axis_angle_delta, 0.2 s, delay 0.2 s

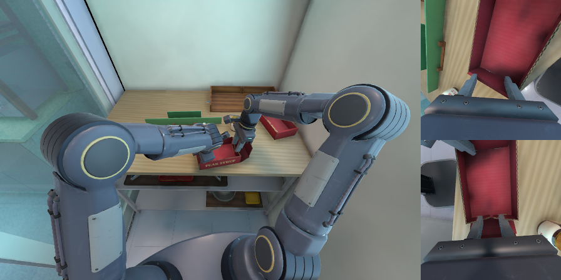R 472 -239 54, 1 21 -98, 100 -1 1, 36. L 474 -72 47, 44 10 -89, -87 -18 -46, 62. Base. Camera 45 -18 608, 65 -15 -74, -23 -97 0

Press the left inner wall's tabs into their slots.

right position: -0.1 0.0 -0.8; rotation: -0.42 0.83 0.37 0.4; gripper: 3.6
left position: 0.1 -1.0 0.2; rotation: 0.12 0.85 -0.51 8.1; gripper: 6.2
base: 0.0 0.0 0.0
